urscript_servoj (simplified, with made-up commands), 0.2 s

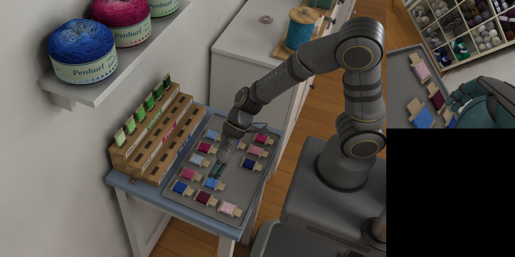R joints -20 11 -16 135 -108 -43 29, 379 132 75, 27 3 -96, -3 100 2, 43, tips 13 11 105, 18 67 105, 3 67 106. Torso joints 541. Base. Camera 184 726 922, 28 -61 -74, -91 -42 0
servoj([-0.3406, 0.1874, -0.2755, 2.3551, -1.8913, -0.7514, 0.5044])
rq_move(119)
set_thumb([0.013, 0.011, 0.105])
set_index([0.018, 0.067, 0.105])
set_middle([0.003, 0.067, 0.106])
set_torso([0.541])
set_base([0.000, 0.000, 0.0000])

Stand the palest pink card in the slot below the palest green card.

servoj([-0.4327, 0.2366, -0.2082, 2.3525, -1.9186, -0.7331, 0.7500])
rq_move(118)
set_middle([0.003, 0.067, 0.105])
set_base([0.000, 0.000, 0.0003])
